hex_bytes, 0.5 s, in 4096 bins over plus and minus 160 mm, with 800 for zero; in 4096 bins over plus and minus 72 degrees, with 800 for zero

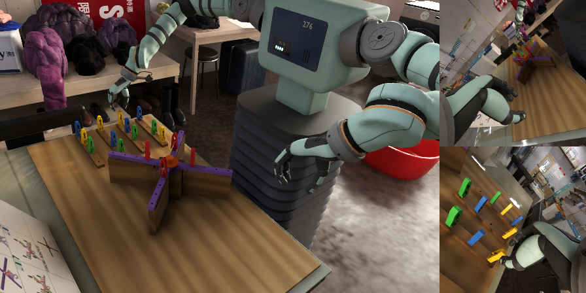R -325 603 1113, 0 100 0, -80 0 -61, 15, tips 13 20 104, 13 59 105, 5 37 62. L 174 362 447, 0 100 1, 85 0 -53, 31, tips 12 -18 104, 18 -61 105, 4 -62 105. Base. Camera 703, 5 55 83, 100 -9 0

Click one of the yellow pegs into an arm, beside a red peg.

80F7F38B1800800800D078008008008008008008008008008008008008008008009E1800800800800800800800800800800800800
